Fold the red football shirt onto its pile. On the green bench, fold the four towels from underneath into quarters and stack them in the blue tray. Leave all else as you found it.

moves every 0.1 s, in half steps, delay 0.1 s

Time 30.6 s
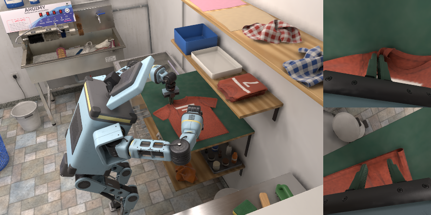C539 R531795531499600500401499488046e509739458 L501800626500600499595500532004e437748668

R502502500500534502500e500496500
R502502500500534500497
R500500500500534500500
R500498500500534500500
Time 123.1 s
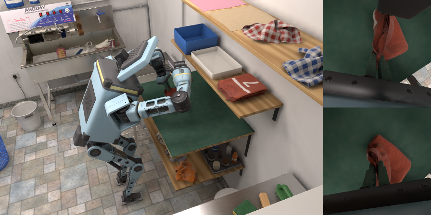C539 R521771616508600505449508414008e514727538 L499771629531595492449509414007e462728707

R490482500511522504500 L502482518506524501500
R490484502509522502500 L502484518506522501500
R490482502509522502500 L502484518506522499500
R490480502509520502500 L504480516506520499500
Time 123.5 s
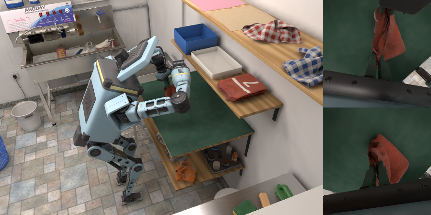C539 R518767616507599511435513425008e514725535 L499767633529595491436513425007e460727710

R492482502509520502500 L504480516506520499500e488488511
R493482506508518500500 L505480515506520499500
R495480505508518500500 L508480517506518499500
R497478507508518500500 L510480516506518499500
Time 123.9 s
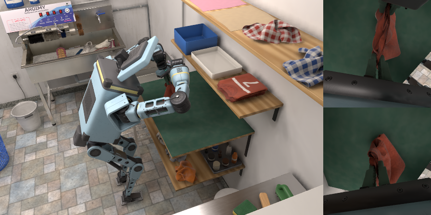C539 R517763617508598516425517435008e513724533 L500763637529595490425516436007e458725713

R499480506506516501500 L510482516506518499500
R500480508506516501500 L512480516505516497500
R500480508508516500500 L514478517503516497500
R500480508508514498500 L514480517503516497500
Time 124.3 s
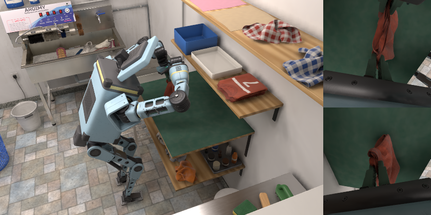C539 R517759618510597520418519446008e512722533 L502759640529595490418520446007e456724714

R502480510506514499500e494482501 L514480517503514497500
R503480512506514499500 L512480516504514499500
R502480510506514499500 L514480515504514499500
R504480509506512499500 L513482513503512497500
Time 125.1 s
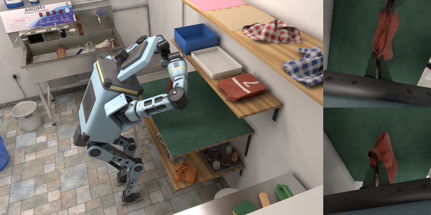C539 R518750623516595526410525464008e511717534 L508750647530595489410524464007e454723716

R504486509504508499500 L510486510502508498500
R503490505 L508492506
L502496502502502500500
L500500500500502500500
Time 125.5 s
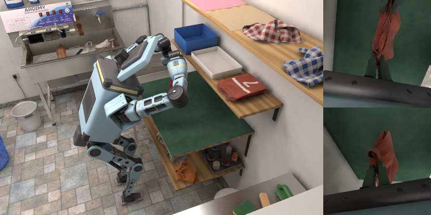C539 R519748624517595527409526468008e511716535 L510748649531594489409526468007e454722716

hold
hold
R498496500 L500494500
R498484500502502500500e508510506 L500482500e507502494
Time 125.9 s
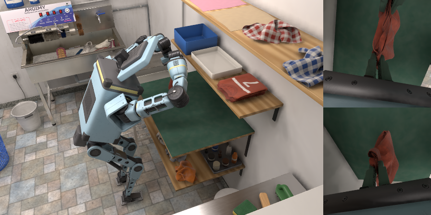C539 R519748624517595527409526468008e511716535 L510748649531594488409526469007e454723716

R498468500e511510512 L500468498e510500492
R500456500e507500515 L500458498502500498500e512492491
R500448498e504488516 L498448500e508480488
R500450498500500498500e500480510 L498450500e504474489
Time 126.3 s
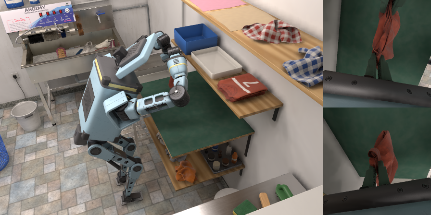C539 R518740624518594528409527469008e512717537 L510740649532594489409527469007e456722714

R498454500e498474509 L498454500e500470490
R498452500e495468507 L500452498e498464492
R500460500e493472504 L500458500e494466491
R498458500e492470502 L498458500502500498500e494468491
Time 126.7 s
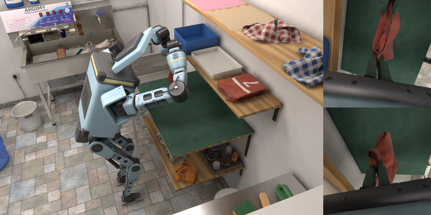C539 R518729624519594528409527469008e511711539 L510729649532594489409527469007e456715712

R498454500502500498500e488464501 L498454500e490464492
R498454498e486464501 L498454498e490460490
R500458498e486468503 L500460498e489464488
R500462500e484470504 L500462500e487468487
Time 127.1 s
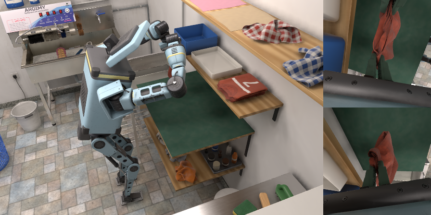C539 R517719624520594528409528469008e509703540 L509719648533594489409528469007e454707710

R500460500e480468504 L500460500e484466485
R500466502e479472505 L502464500e482468484
R502480502498500502500e477482505 L504478501498502502500e482478482
R504492501499502504500e477492505 L504492501e482490482
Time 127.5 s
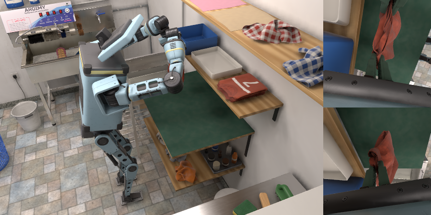C539 R517711624519594528409528469008e505697541 L509711648533594489409528469007e451699707

R506504501e487508507 L507506503498500502500e493506487
R504512501500500502500 L505512503
L502508502500500502500
hold
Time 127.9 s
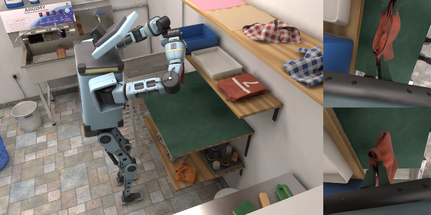C539 R519713624516595528408525468008e502698542 L511713649530595488408525469007e449700704

hold
L496496499
hold
hold
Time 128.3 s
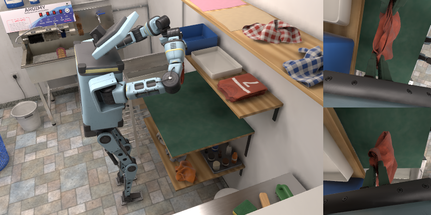C539 R518712624517594528409526469008e502697542 L510712649530595488409526469007e449699704

hold
R500496500
hold
L500498500
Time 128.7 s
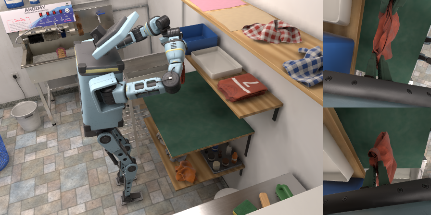C539 R519712624517594528409526469008e502697542 L510712649531595488409526469007e449699704

hold
hold
hold
hold
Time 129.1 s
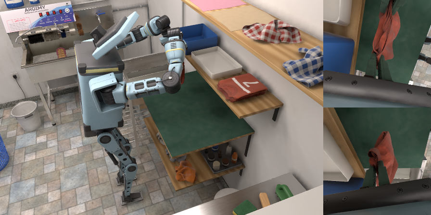C539 R519712624517594528409526469008e502697542 L510712649531595488409526469007e449699704

hold
hold
hold
hold
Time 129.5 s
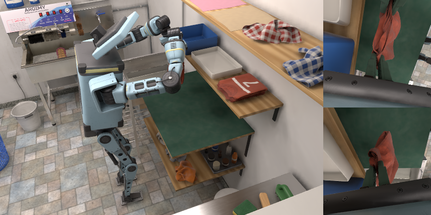C539 R519712624517594528409526469008e502697542 L510712649531595488409526469007e449699704

hold
hold
hold
hold
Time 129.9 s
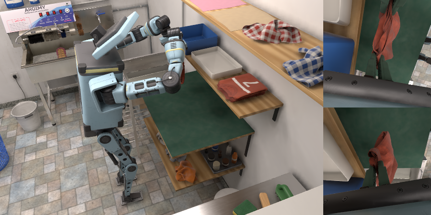C539 R519712624517594528409526469008e502697542 L510712649531595488409526469007e449699704

hold
R500488500503502493500 L498490498503500493500
R500478500503502487500e497478488 L498480498505500487500e490480510
R498472500505502485500e496470482 L496472499506502482500e487470513
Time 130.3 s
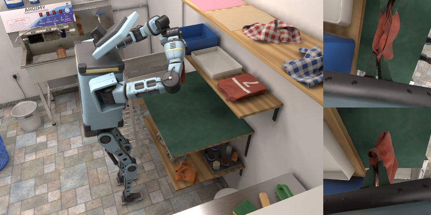C539 R519710624521594529409529469008e502697542 L510711649534594490409529469007e449699704

R496472499507500484500e496472482 L496470499506502482500e487472513
R498470498506500482500 L498470498506500482500e490478508
R500466498508500480500 L500468500506500480500
R500464500507500478500 L498464500508500480500
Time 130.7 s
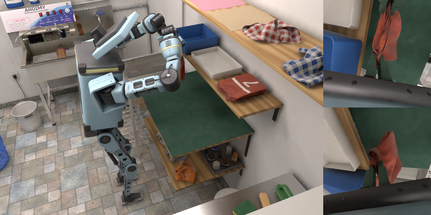C539 R518704624532589532414542471008e501691539 L510704648546589494414542471007e446693707

R498466498507500478500 L496464501508500480500
R496462499507502478500 L496462499507500478500
R498460498509502477500 L498462498507500476500
R498460500509500475500 L498462498509500475500
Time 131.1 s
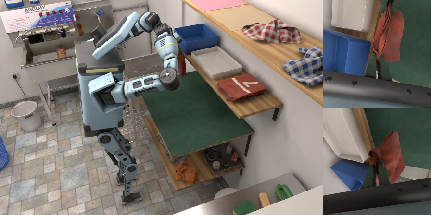C539 R518696624546581537422557474008e500688536 L509696648559580498422557474007e444690708

R498460500509500475500 L498462498509500475500
R498460498509500475500 L496460499509500475500
R498460498509500475500 L496460499509500475500
R496460499509500475500 L498460498509500475500
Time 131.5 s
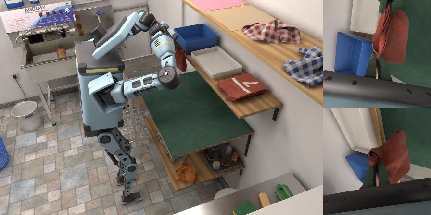C539 R517688624560568542434572478008e499685534 L508688648573568503434572478007e442687709

R496460499509500475500 L498460498509500475500
R498460498509500475500 L496460499509500475500
R498460498507500476500 L496460499507500476500
R496462499507500476500 L496460501507500476500
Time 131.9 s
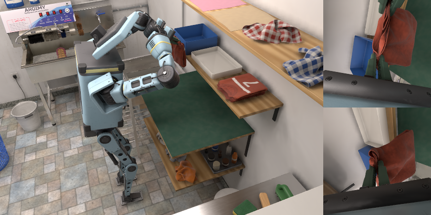C539 R516679623571554546448584483008e498682532 L508679648584554507448584483007e441684710

R496464499509500477500 L498462500509500475500
R498464498509500477500 L498464498509500477500
R498464498507500478500 L495466497507500478500
R498466498506500480500 L495468497506500480500
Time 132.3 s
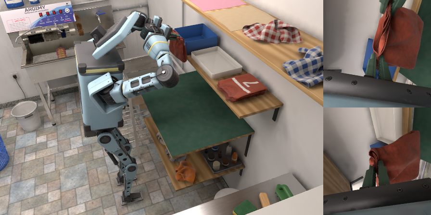C539 R516671623579538548463592488008e497680531 L507671648592538510463592488007e439681711

R496468499506500480500e494488491 L496470499506500480500e491488504
R496470499506500480500 L498470500506500482500
R496472499506500482500 L498472498506500482500
R498476500507500484500 L498476498505500485500
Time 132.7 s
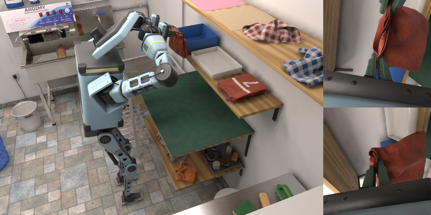C539 R515664623583525549476597491008e496678529 L506664647596525511476597492007e437679711

R498480500505500487500 L498478498505500487500
R498488500 L498486500504500491500
R500494498502500498500 L498496500501500496500
L500500500
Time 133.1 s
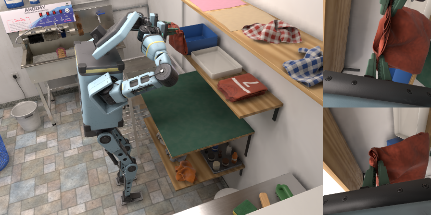C539 R514661623585517550483598494008e496677529 L506661647598517512484599495007e437678711

R500500500
hold
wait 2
B500497500
B501494500
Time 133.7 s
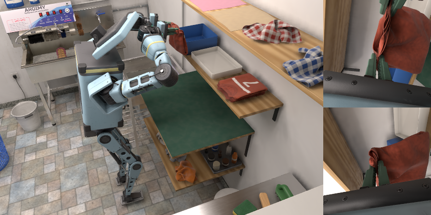C539 R514661623585517550483598494008e496677529 L506661647598516512484599495007e437678712

B501491500
B502488500
B502485500
B502483500
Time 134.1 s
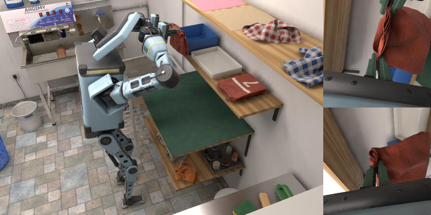C539 R516661619585517550483598494008e498677526 L508661643598516511484599495007e438678708

B502480500
B503477500
B504475500
B504472500
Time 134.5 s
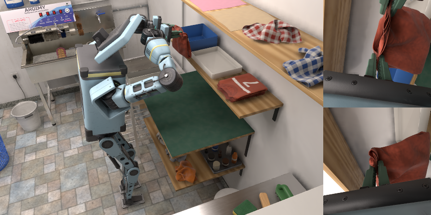C539 R520661611585517550483598494008e501677518 L511661635598516511484599495007e442678701

B504470500
B504468500
B504467500
B504465500
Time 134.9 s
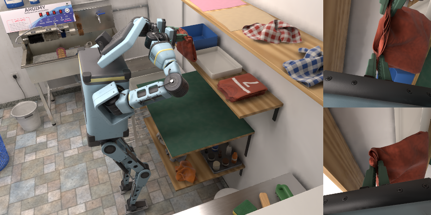C539 R526661599585517550483598494008e507677506 L518661623598516511484599495007e448678689

B504463500
B505463500
B505462500
B505461500
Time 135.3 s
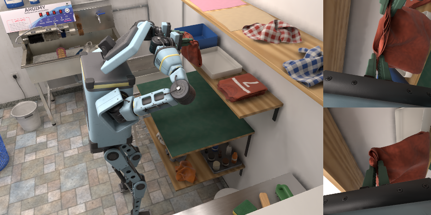C539 R533661584585517550483598494008e514677492 L525661608598516511484599495007e455678675

B505461500
B505460500
B505460500
B505461500
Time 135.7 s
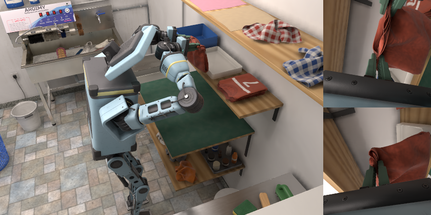C539 R541661569585517550483598494008e521677476 L532661593598516511484599495007e462678659

B505461500
B505462500
B505464500
B505465500
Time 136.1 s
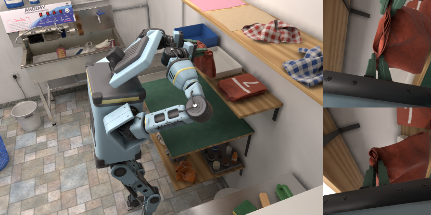C539 R548661553585517550483598494008e529677461 L540661578598517512484599495007e470678644

B504466500
B504468500
B504470500
B504472500
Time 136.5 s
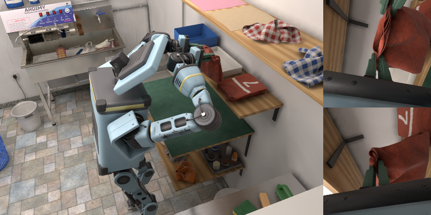C539 R555661540585517550483598494008e535677448 L546661564598516512484599495007e476678630

B503474500
B503476500
B503479500
B502482500
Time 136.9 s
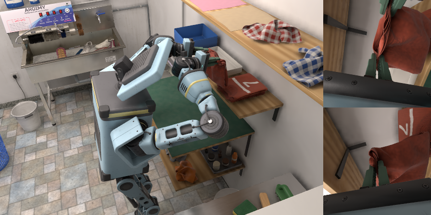C539 R559661530585517550483598494008e541677437 L551661554598517512484599495007e481678620

B502485500
B502488500
B501491500
B500494500
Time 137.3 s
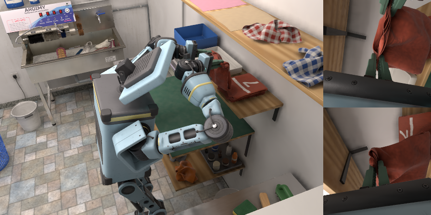C539 R562661525585517550483598494008e544677431 L554661549598516512484599495007e484678614

B500497500
hold
hold
hold
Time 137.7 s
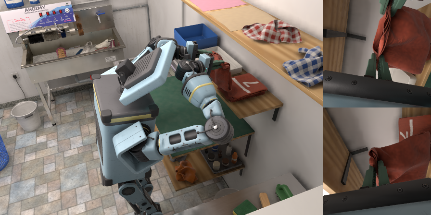C539 R562661524585517550483598494008e544677430 L554661548598516512484599495007e485678612

hold
hold
hold
hold
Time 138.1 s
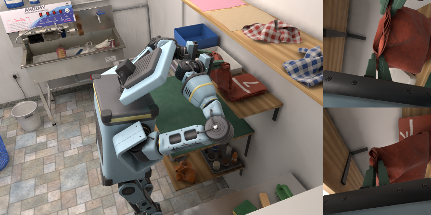C539 R563661524585517550483598494008e544677430 L554661548598516512484599495007e485678612

hold
hold
hold
hold
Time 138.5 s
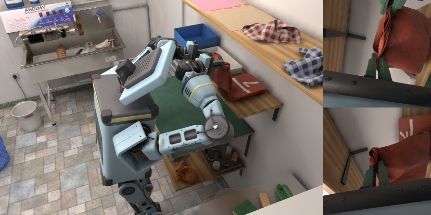C539 R563661524585517550483598494008e544677430 L554661548598517512484599495007e485678612

R500500500
hold
hold
hold
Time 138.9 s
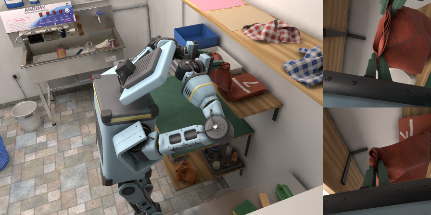C539 R563661524585517550483598494008e544677430 L554661548598517512484599495007e485678612

hold
R502500500 L502500500
R512496499 L512496499
R524492497502500498500 L527492500500502498500
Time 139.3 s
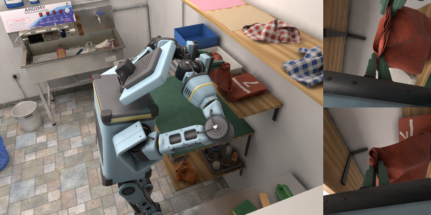C539 R563661524585517550483598494008e544677430 L554661548598516512484599495007e485678612

R532490497 L535490500502502498500
R539490499501500496500 L537490500502500498500
R539488501 L539488499501500496500
R542490503502500498500 L542490503
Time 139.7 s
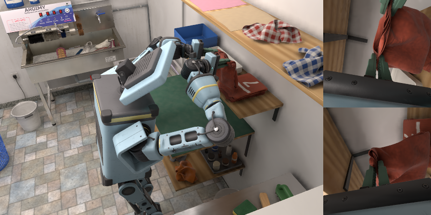C539 R570659523585515550485599495008e545679428 L562659548598515511485599495007e487679611

R544494506502500498500 L545494508
R550498511501500496500 L550496511502500498500
R553500515 L554498512501500496500
R557500516502500498500 L556500514
